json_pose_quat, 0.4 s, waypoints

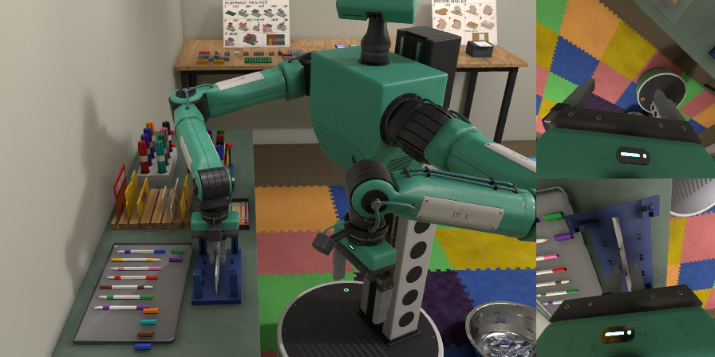R 536 83 65, 0 0 -100, -91 40 0, 16. L 436 516 250, 0 0 -100, 0 -100 0, 110. Base. Camera 880 1067 850, -39 -79 -48, -90 44 0
{"right": {"position": [0.536, 0.083, 0.065], "rotation": [0.001, 0.546, -0.838, -0.001], "gripper": 0.016}, "left": {"position": [0.436, 0.516, 0.250], "rotation": [0.001, 1.000, -0.001, -0.001], "gripper": 0.110}, "base": [0.000, 0.000, 0.000]}

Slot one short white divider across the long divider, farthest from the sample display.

{"right": {"position": [0.538, 0.052, 0.110]}, "left": {"rotation": [0.001, 1.000, 0.000, 0.000]}}
